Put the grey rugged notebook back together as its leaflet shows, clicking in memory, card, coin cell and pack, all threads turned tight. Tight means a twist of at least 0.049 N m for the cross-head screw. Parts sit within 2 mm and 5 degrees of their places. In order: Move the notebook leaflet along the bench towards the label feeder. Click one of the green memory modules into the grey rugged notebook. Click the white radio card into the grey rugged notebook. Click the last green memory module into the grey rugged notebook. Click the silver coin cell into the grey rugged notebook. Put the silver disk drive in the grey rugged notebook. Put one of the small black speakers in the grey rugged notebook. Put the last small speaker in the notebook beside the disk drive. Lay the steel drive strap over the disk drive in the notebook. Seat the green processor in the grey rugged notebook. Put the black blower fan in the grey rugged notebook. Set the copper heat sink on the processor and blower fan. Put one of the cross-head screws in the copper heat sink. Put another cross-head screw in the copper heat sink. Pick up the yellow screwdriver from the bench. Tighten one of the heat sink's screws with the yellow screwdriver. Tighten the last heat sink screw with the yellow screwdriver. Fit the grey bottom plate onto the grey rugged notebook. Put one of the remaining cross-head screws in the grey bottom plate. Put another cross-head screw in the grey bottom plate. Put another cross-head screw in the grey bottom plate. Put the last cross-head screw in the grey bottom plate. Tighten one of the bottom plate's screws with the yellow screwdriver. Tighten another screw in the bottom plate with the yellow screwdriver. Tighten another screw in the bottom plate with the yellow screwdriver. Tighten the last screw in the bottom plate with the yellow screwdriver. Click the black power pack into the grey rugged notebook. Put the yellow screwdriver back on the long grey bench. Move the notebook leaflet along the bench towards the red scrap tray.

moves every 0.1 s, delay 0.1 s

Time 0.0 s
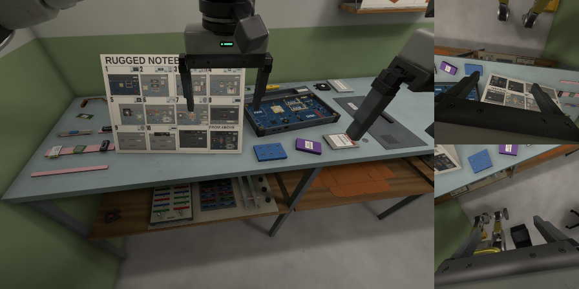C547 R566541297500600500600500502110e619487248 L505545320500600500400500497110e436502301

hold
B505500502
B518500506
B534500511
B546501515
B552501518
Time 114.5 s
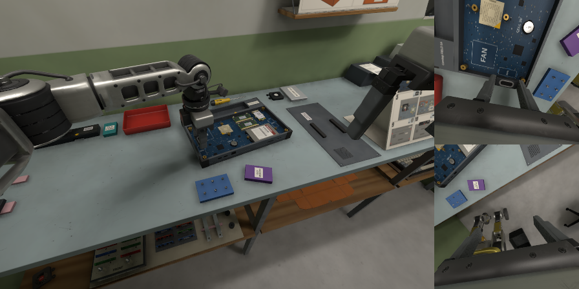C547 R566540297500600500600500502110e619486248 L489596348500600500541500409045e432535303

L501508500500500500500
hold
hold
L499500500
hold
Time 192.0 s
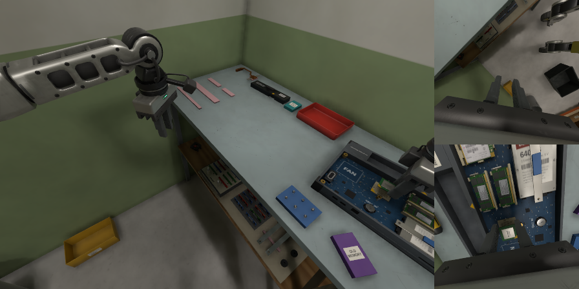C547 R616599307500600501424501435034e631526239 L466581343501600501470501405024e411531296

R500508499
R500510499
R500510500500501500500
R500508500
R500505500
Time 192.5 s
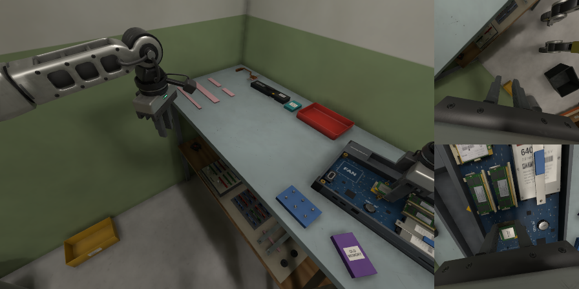C547 R616603306500600500424501435034e631526239 L466581343501600501470501405024e411531296

R500503500
hold
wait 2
R500499500
R500496500
R500496500500499500500
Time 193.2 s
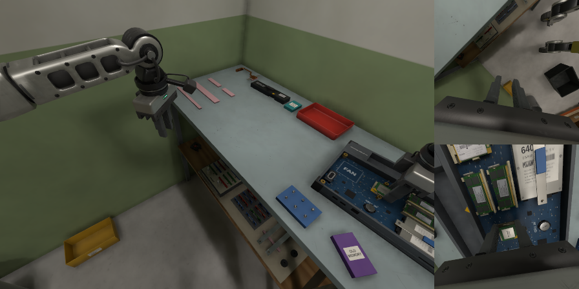C547 R616604307500600500424500435034e631527240 L466581343501600501470501405024e411531296

hold
R501501500
R501504500
R500505500
R500503500
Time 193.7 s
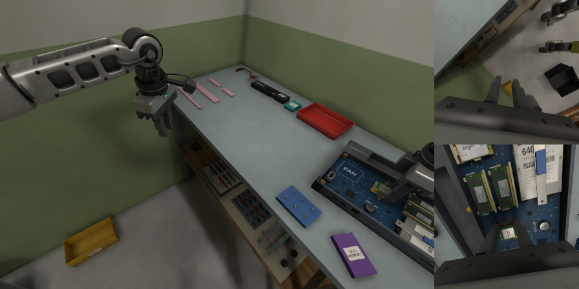C547 R616604306500600500424500435034e631527239 L466581343501600501470501405024e411531296

R500502500
hold
hold
R499500500500500500510
R499500500500500500507
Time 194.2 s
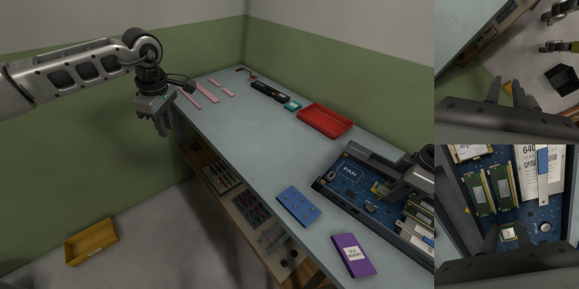C547 R616605306500600500424500435034e631527240 L466581343501600501470501405024e411531296

hold
hold
R500499500
R501494500
R501487500
R503479499501504500500
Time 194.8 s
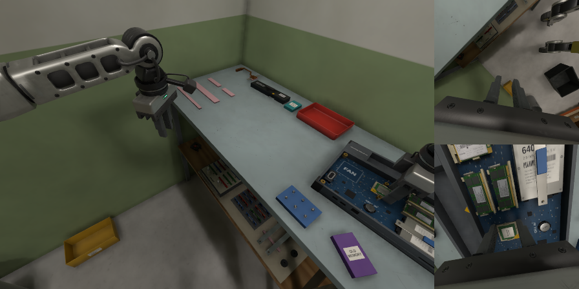C547 R616604306500600500424500435041e631527239 L466581343501600501470501405024e411531296

R507474497501510501540
R515478493502521502540
R522487490504531502540e501493477
R529495487505539502518e500494473
R532498486506543501500
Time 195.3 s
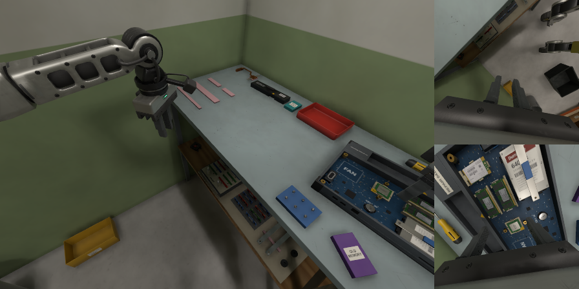C547 R621593304499600503411500453081e632523232 L466581343501600501470501405024e411531296

R534500485507545500500
R535501485506546499500
R536500485506546499500
R536500484506546497500
R536500483506546496500e497497487
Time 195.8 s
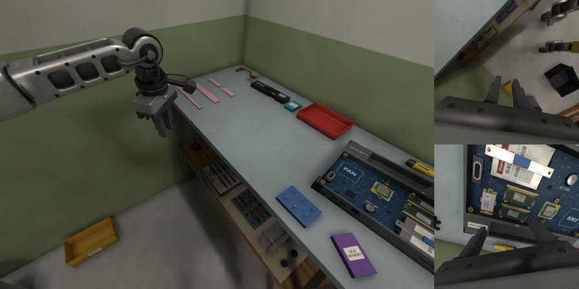C547 R638593297505599514406501533088e630518219 L466581343501600501470501405024e411531296

R536500483505546495500e498500491
R536499483504546494500
R535500482502545494500
R535499481502546494500
R535500480501546493500
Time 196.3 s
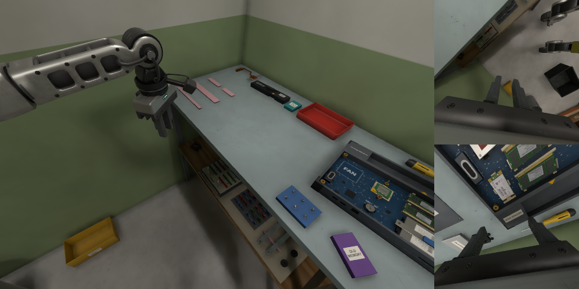C547 R658593287525596510463500593088e629517216 L466581343501600501470501405024e411531296

R534500480499546493500
R534500479498546493500
R533500479497546494500
R531500479496545494500
R527501481496541495500
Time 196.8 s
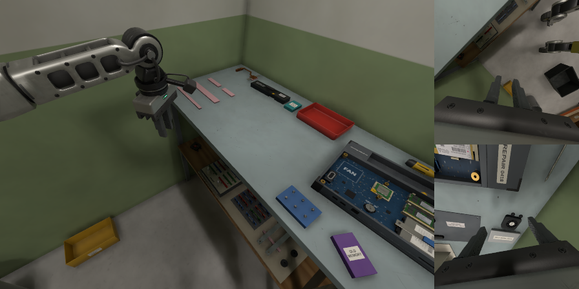C547 R676593276534592482547500588088e631520225 L466581343501600501470501405024e411531296

R523504484496536496500
R516509489497526498500
R510514494498515499500
R505516497499506499500
R501517499
